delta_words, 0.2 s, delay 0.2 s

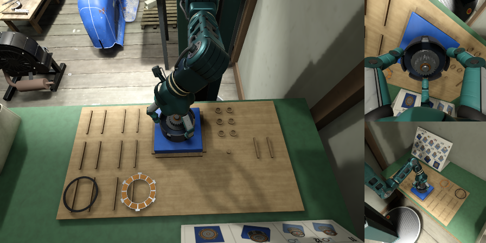R -22 518 280, 2 100 1, 100 -2 3, 100, tips 0 -59 152, 50 29 153, -50 29 152. Base. Camera 1450, -1 89 46, 100 1 0

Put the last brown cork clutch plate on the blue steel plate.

R left 3 up 26 near 4 tipaway 0 close 1t500501500i500500500m500500500 B500500500
